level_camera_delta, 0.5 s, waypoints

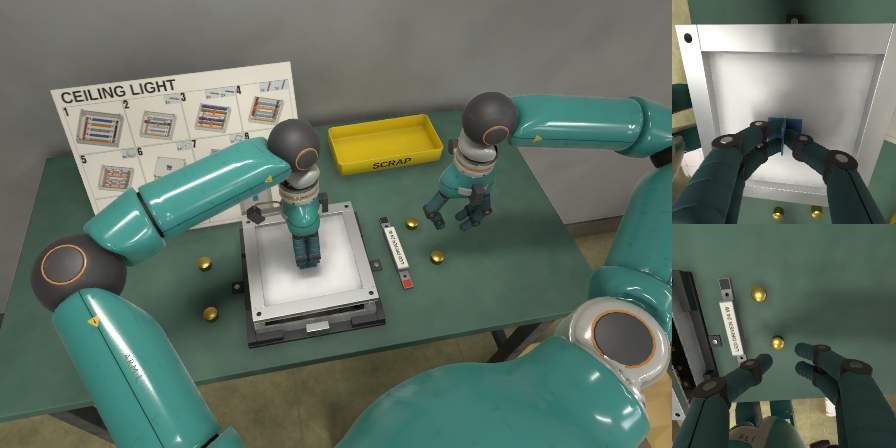R 217 630 465, 1 100 0, 98 -1 19, 24, tips 0 -21 145, 12 20 146, -12 20 147. L -44 650 410, 3 100 -9, -19 9 98, 0, tips 0 6 145, 12 -7 146, -12 -7 146. Base. Camera 738, 1 81 59, 100 -1 0

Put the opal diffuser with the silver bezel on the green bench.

R500500500500500500499t500500501m500501500 L316486453499501499500t500477485i500518490m500519490
